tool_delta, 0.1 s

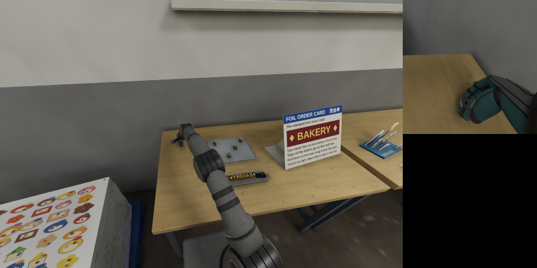R -133 612 646, 1 100 0, -42 0 91, 18, tips 13 24 104, 20 55 105, 5 54 105. Base. Camera 625, 0 63 78, 100 0 0

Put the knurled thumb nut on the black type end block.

R501500495500500500484t504534482i498483493m499482491
